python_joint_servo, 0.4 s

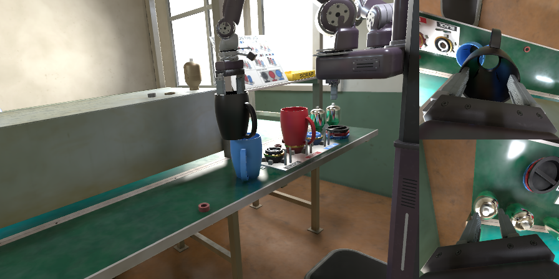R joints 42 66 18 56 0 41 -63, 437 -531 934, -1 1 -100, -35 94 1, 40. L joints 36 34 0 126 -1 20 -32, 328 384 1070, 0 1 -100, -6 100 1, 86. Torso joints 868. Base. Camera -418 1100 1197, 75 -61 -25, -64 -76 -9
right.servo_j([0.740, 1.149, 0.306, 0.974, 0.002, 0.722, -1.098])
right.gripper.move(0.040)
left.servo_j([0.629, 0.586, -0.001, 2.208, -0.016, 0.344, -0.554])
left.gripper.move(0.086)
torso.move(0.868)
base.move(0.000, 0.000, 0.000)

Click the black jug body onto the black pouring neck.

right.servo_j([0.740, 1.149, 0.306, 0.974, 0.003, 0.722, -1.100])
left.servo_j([0.342, 0.498, 0.053, 2.331, 0.004, 0.260, -0.316])
left.gripper.move(0.088)
